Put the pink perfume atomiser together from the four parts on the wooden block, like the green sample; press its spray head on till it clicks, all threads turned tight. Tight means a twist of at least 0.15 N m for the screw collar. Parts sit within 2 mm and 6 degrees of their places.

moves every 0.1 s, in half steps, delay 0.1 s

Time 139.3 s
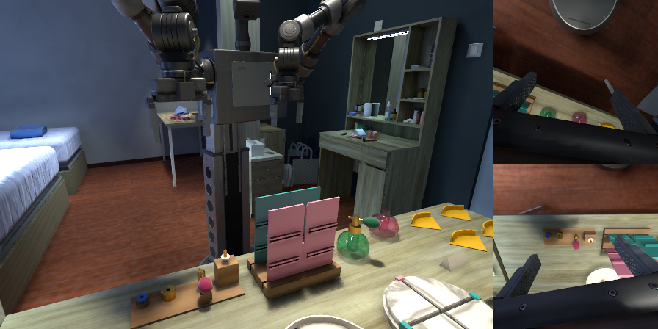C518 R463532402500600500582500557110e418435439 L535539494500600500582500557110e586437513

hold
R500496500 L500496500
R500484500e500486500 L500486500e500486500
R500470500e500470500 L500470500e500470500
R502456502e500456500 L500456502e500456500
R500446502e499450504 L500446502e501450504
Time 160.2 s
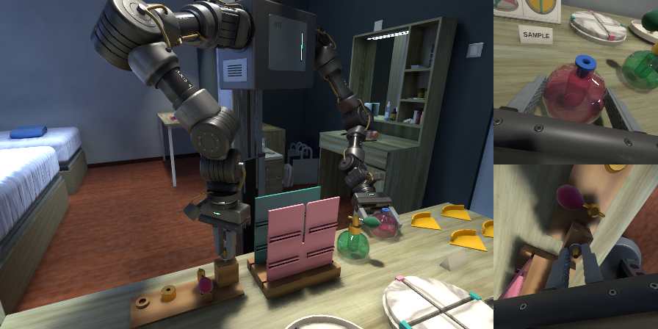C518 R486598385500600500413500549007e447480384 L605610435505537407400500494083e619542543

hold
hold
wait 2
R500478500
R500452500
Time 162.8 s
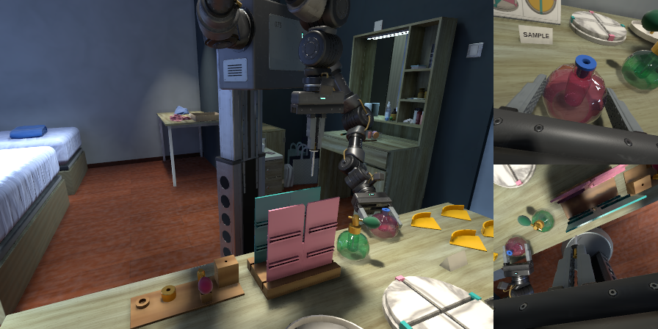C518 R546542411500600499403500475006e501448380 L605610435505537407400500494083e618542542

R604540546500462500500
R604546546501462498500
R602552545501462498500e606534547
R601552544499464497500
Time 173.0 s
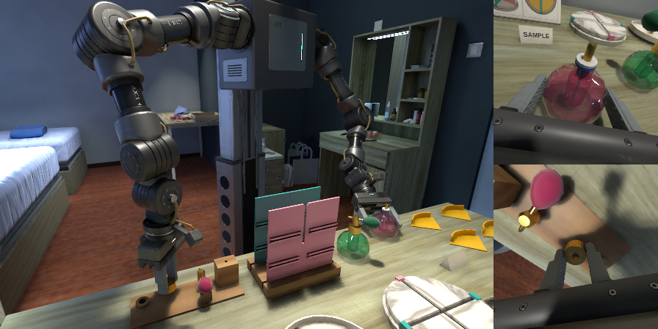C518 R456607374500600500476500403030e435482390 L605610435505537407400500494083e619542543

R565412527500476500500
R574414531502472501500
R577414533502470501500
R577414533502472501500
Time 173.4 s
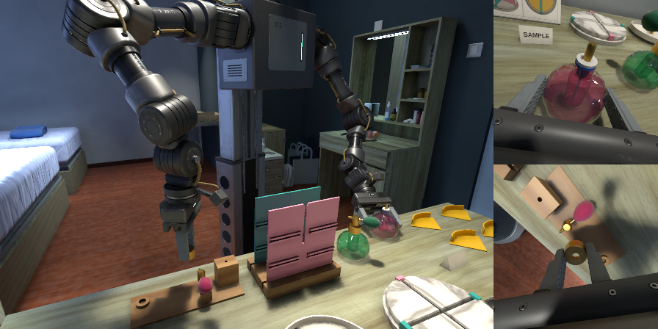C518 R470587380500600500495500400030e429473392 L605610435505537407400500494083e619542542

R577416533500472500500
R579416533500470500500
R579416533501470503500
R579416533501470503500
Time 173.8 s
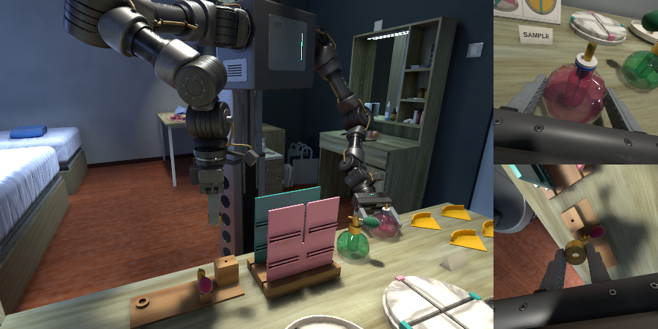C518 R485570387500600499515499401030e433469389 L605610435505537407400500494083e619542542

R584420533502470501500
R587428536502468501500
R595446542502466501500e600474458
R601464544500464500500e622468458
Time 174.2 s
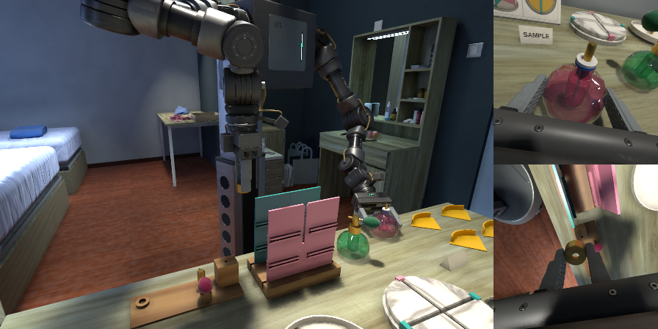C518 R500557393500600500534500406030e442467384 L605610435505537407400500494083e619542542

R598482541500466500500e627466467 Le500498500
R592492539500466500500e625470477
R594498539500464500500
R597498543500462500500
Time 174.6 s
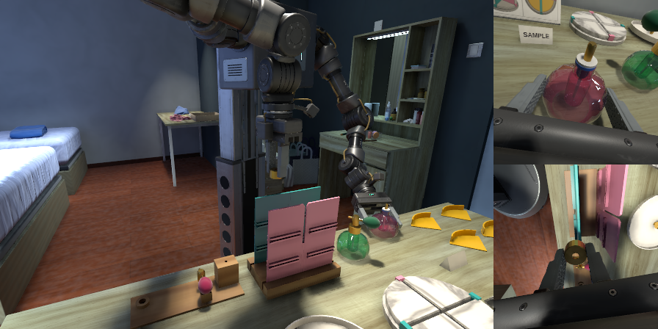C518 R521553402500600499558499418030e473460377 L605610435505537407400500494083e618542542

R597502543502460501500
R594502539503460499500
R592506539501464498500e605500514
R590510540501470498500
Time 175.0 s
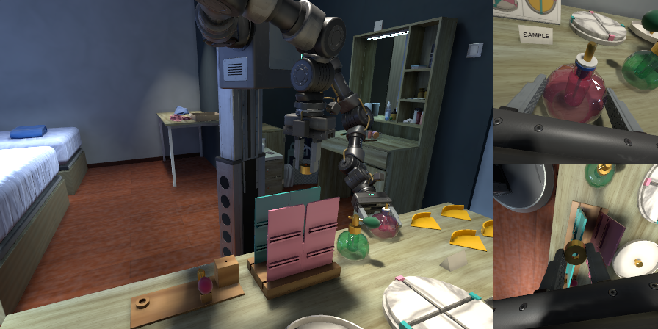C518 R538554409499600500576500434030e491460377 L605610435505537407400500494083e618542542

R588518539500472500500
R586528538500472500500
R588538539500468500500
R592542539501464498500
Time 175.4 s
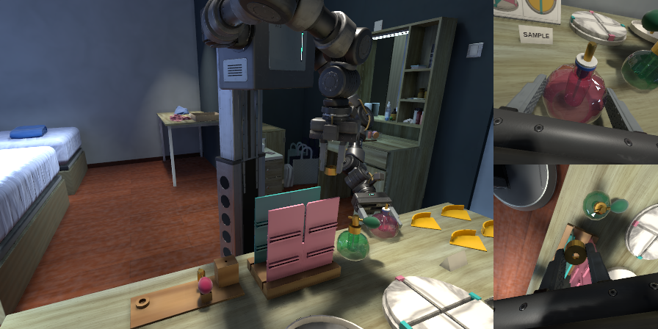C518 R556558417499600500587501451030e511463382 L605610435505537407400500494083e619542542

R598544541501462498500
R597546543499462497500
R601548544498462499500
R600546542498462499500
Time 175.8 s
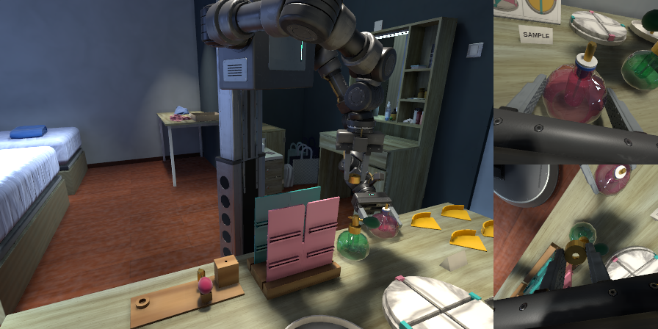C518 R575568425500600500597500475030e530469391 L605610435505537407400500494083e619542542

R600544542501462498500
R597546543501462498500
R594548539501462498500
R587546536498464499500
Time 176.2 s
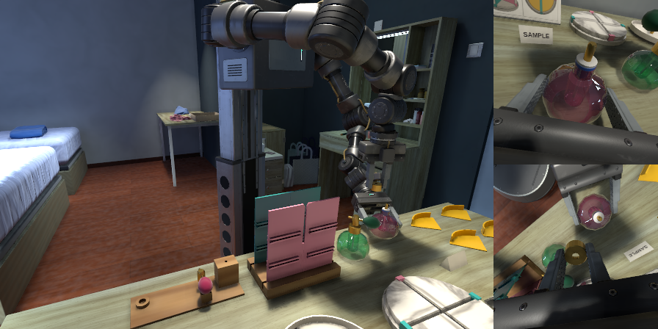C518 R597578435499600500600501505030e551477410 L605610435505537407400500494083e619542542

R559548525498478499500
R530544512
R508532501
R502512496501500498500
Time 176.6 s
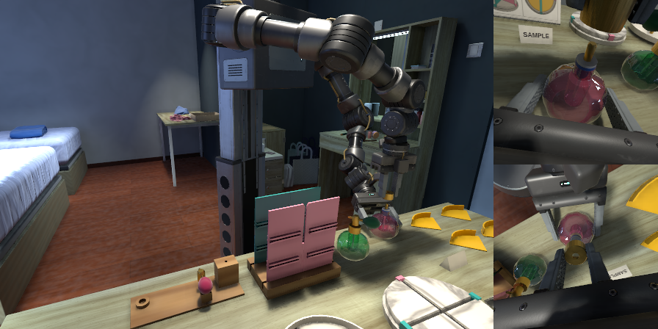C518 R606587438500600500599500515030e558483421 L605610435505537407400500495083e619542542

hold
hold
hold
R500510500
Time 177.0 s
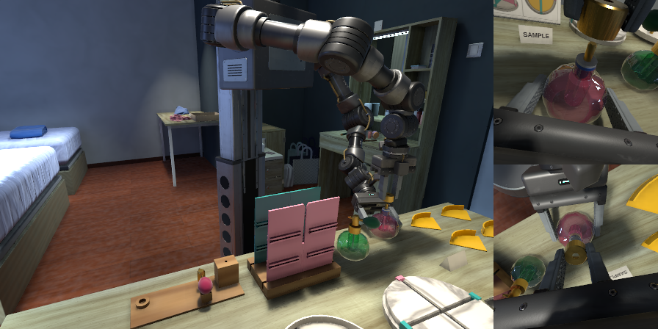C518 R605587438500600500599500515030e557484421 L605610435505537407400500495083e619542542

R498520499
R497530501
R500530500
R500528500
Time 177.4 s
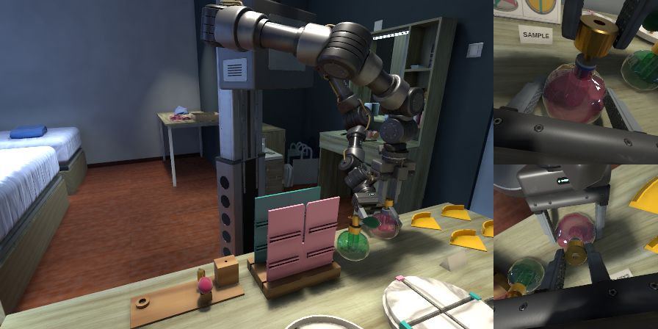C518 R605591438500600500599500515030e557486422 L605610435505537407400500495083e619542542

R500524500
R500520500
R499518502
R500512500
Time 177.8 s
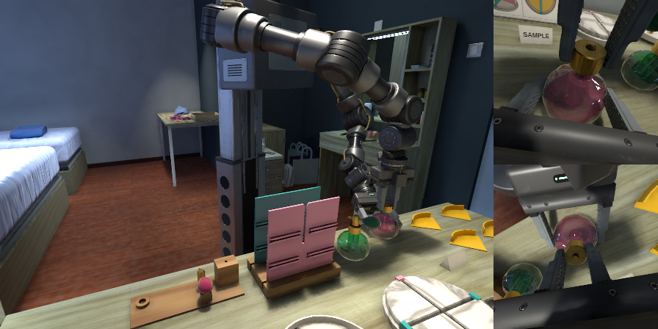C518 R605596438500600500599500515030e558490424 L605610435505537407400500494084e619542542

hold
hold
R500506500500530500500
R500506500500564500500
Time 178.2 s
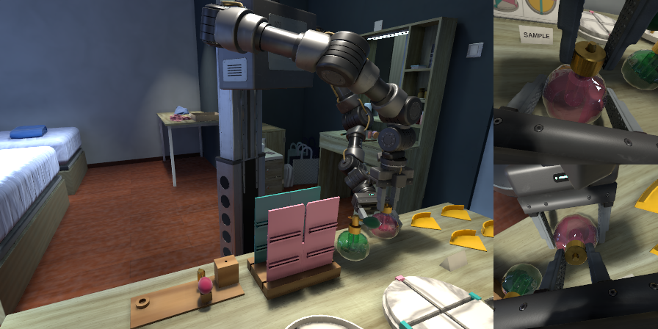C518 R605596438500600500600500509030e557491424 L605610435505537407400501494083e618542542

R500506500500598500500
R500506500500614500500
R500508500500624500500
R500508500500624500500
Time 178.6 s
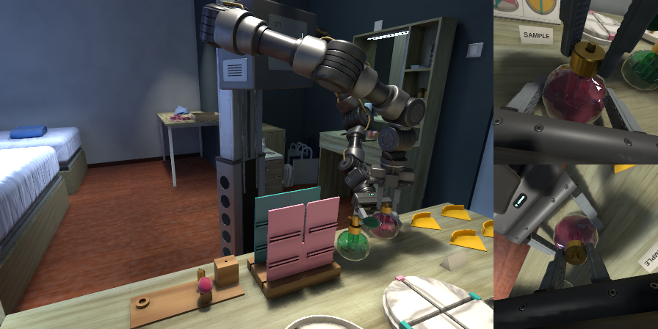C518 R605596438500600500586500450030e556494424 L605610435505537407400500494083e619542542

R500508500500626500500
R500508500500626500500
R500508500500626500500
R502508501500626500500
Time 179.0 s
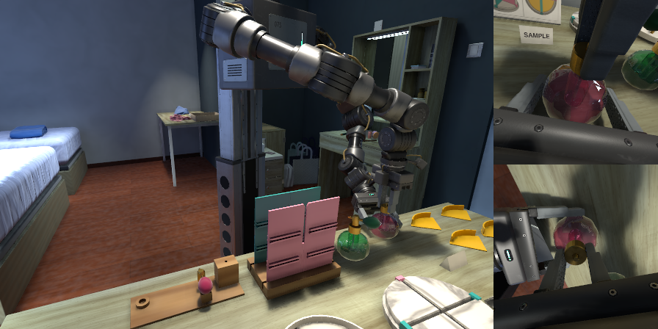C518 R605596438500600500508500400030e553501424 L605610435506537407400500494083e618542542

R502508501500626500500
R500508500500628500500
R500508500498628499500
R500508500498626499500
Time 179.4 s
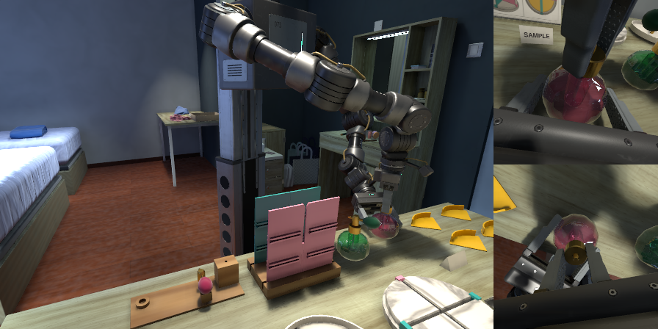C518 R605596438500600500438500422030e551505425 L605610435506537407400500494083e618542542

R500508500500624500500
R501508498500626500500
R500508500500626500500
R500508500500626500500
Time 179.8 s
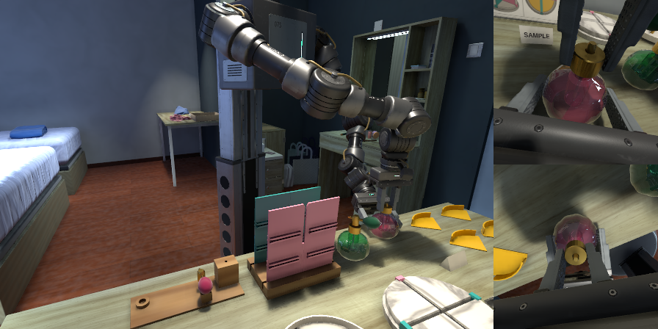C518 R605596438500600500400500495030e549510427 L605610435506537407400500494083e618542542

R500508500500626500500
R500508500500628500500
R500508500500626500500
R500508500500626500500
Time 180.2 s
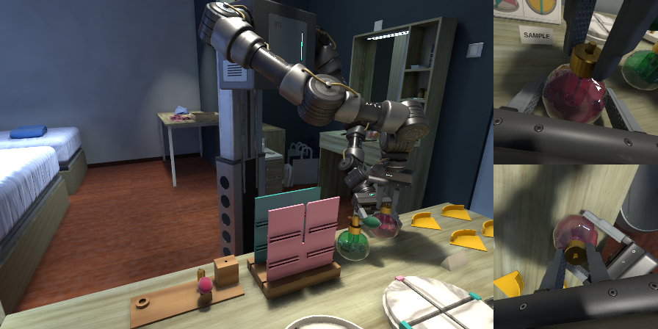C518 R605597438500600500431500572030e547514429 L605610435506537407400501494083e618542542

R500508500500626500500
R500508500500626500500
R500508500500628500500
R500508500500622500500
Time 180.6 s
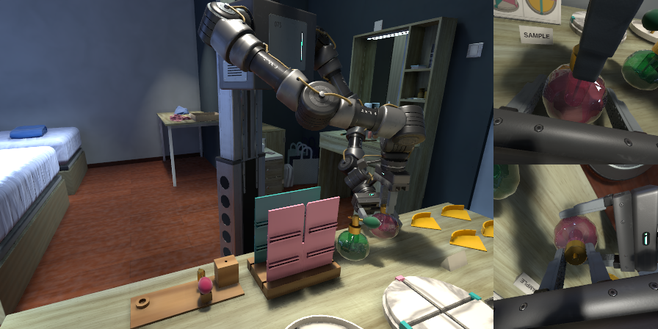C518 R605597438500600500520500598030e545519432 L605610435506537407400501494083e618542542

R500508500500610500500
R500508500500590500510
R500508500500556500500
hold
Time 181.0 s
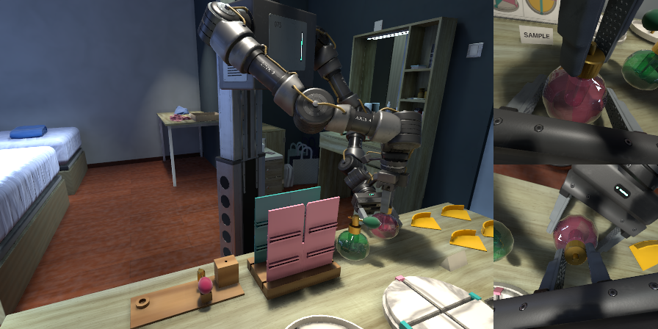C518 R605597438500600500572500569039e544522434 L605610435506537407400501494083e618542542

hold
R501498498500496500500
R500498500500468500500
R500498500500436500500
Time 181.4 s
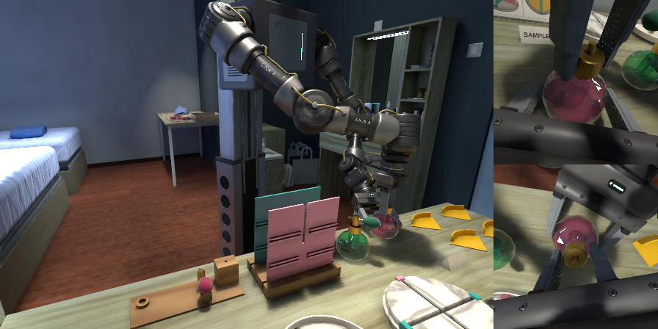C518 R605598438500600500568500573040e544522434 L605610435505537407400500494083e618542542

R500500500500406500500
R500500500500388500500
R500498500500378500500
R500498500500374500500
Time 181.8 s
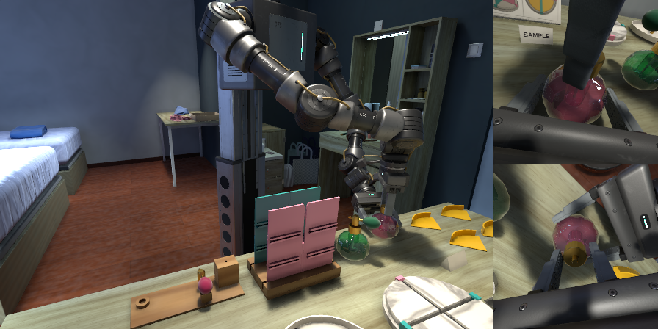C518 R605598438500600499514501599040e545520432 L605610435505537407400500494083e618542542

R500498500502374501500
R500500500502374501500
R500500500502376501500
R498500499500374500500
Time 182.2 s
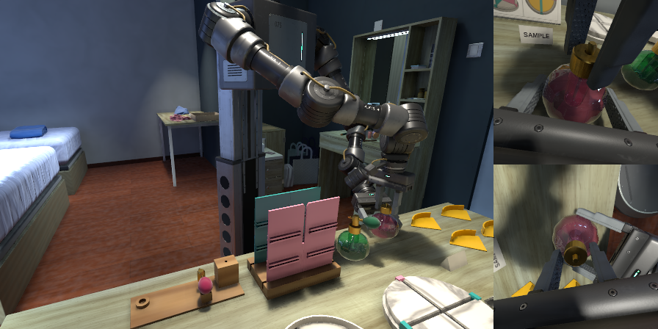C518 R605598438500600500433500575040e547515430 L605610435505537407400500494083e619542542

R498500499500374500500
R499500497500376500500
R500500500502376501500
R500498500500374500500
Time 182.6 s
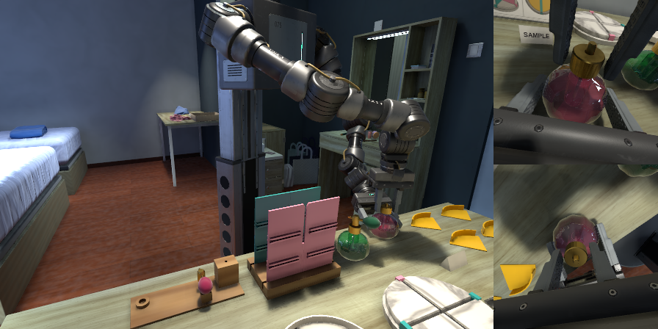C518 R605598438500600500401500487040e549510427 L605610435505537407400500494083e619542542

R500500500500374500500
R501500498500376500500
R500500500502376501500
R502498501502374501500
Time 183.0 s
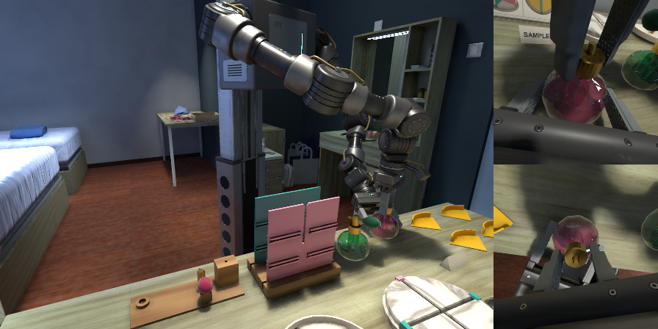C518 R605598438500600499446499416040e551506426 L605610435505537407400500494083e619542542

R500500500502374501500
R500500500501374498500
R498500499501374498500
R498498499500374500500
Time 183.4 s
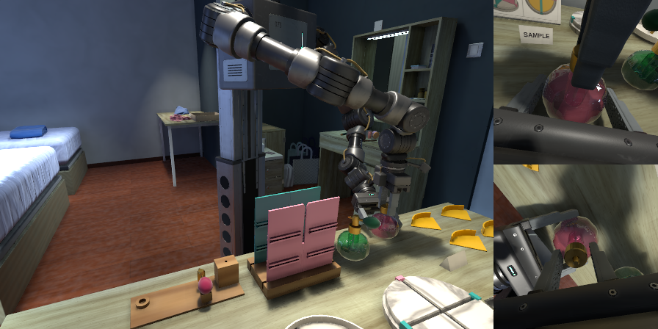C518 R605598438500600500518500402040e553502425 L605610435505537407400500494083e618542542

R500498500500376500500
R502500501500376500500
R499500502502376501500
R500498500502376501500
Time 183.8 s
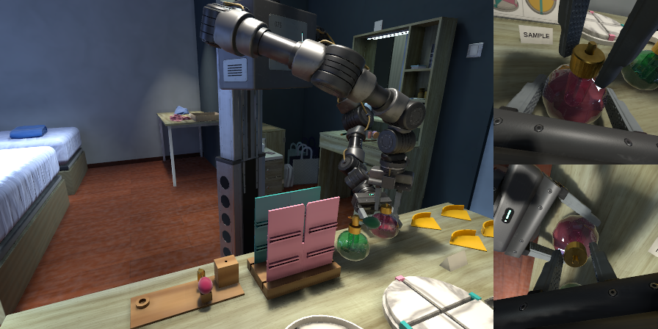C518 R605598438500600500587500450040e555497424 L605610435505537407400500494083e619542542

R500500500500392500500
R500500500500414500483
R500500500500448500500
hold
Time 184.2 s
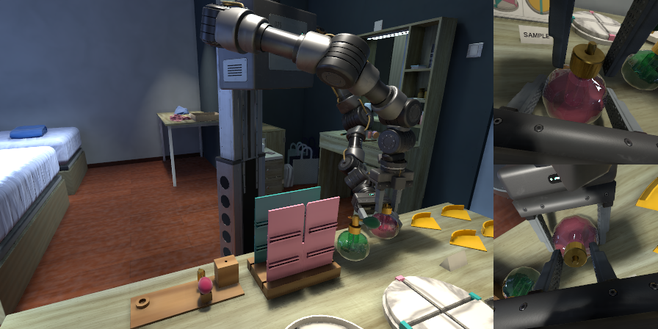C518 R605598438500600500599500517033e558491425 L605610435505537407400500494083e619542542

hold
hold
hold
R500500500500532500490
R500500500500564500500
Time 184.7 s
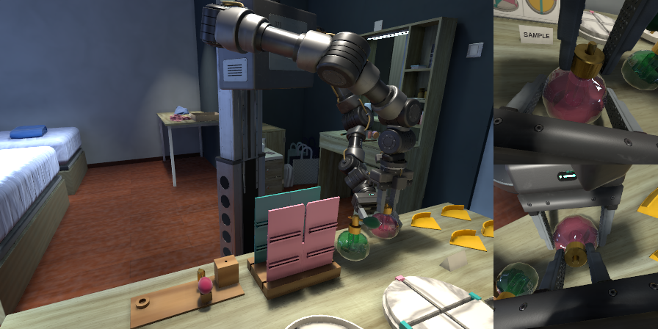C518 R605598438500600500599500514030e558491425 L605610435505537407400500494083e619542542

R500500500500596500500
R500500500500614500500
R500500500498624499500
R500500500498624499500
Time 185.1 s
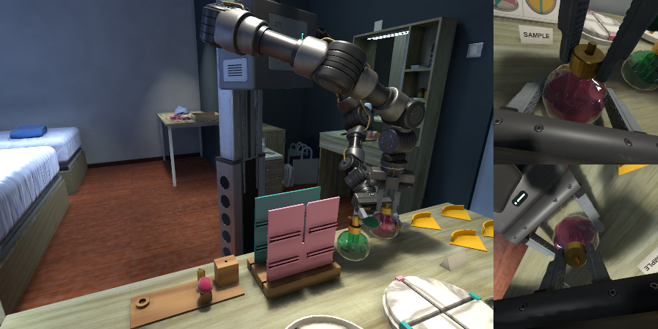C518 R605598438500600500588500453030e556495425 L605610435505537407400500494083e619542542

R500500500498624499500
R500500500500624500500
R500500500500624500500
R500500500498624499500
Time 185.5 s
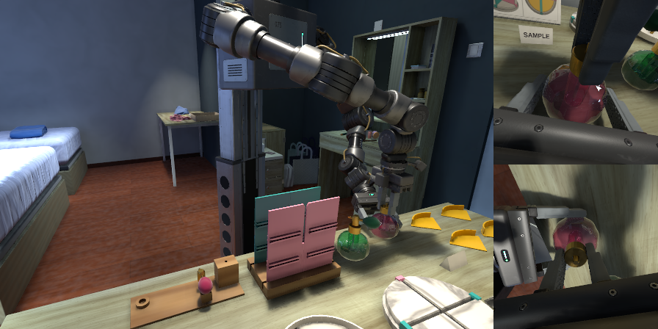C518 R605598438499600500523500403030e554500425 L605610435505537407400500494083e618542542

R500500500498626499500
R500500500498626499500
R500500500500626500500
R500500500500626500500
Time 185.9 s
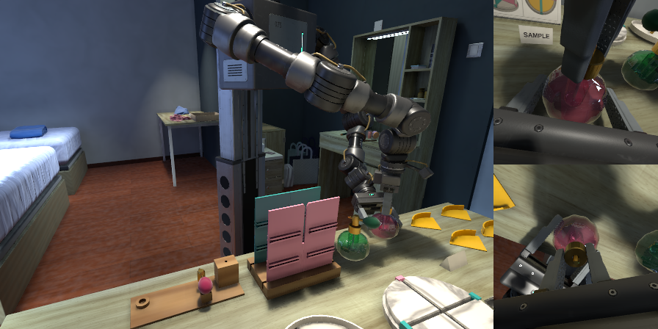C518 R605598438500600500432500426030e551507426 L605610435505537407400500494083e619542542

R499500502498626499500
R499500502498624499500
R499500502500624500500
R502500501500624500500
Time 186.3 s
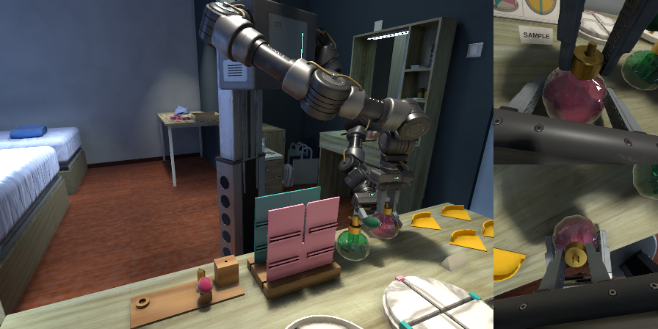C518 R605598438500600500400500493030e549510427 L605610435505537407400500494083e618542542

R502500501500624500500
R501500503500626500500
R499500502500626500500
R499500502500626500500
